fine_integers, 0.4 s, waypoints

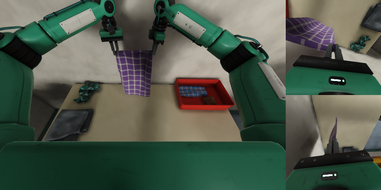R 670 -63 494, -1 13 -99, -99 -12 0, 2. L 669 160 492, -6 -1 -100, -15 99 -1, 10. Base. Head 0 54. Camera 130 0 817, 58 0 -82, 0 -100 0
66974,-6295,49357,-22768,20236,1506,236,66948,16012,49172,2337,-30723,154,1046,0,0,0,7,9507

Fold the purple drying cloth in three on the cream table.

71442,-6496,47635,-23264,19817,1337,23,71122,16463,47016,-1875,-30782,-54,563,-3,5,3,-17,9516
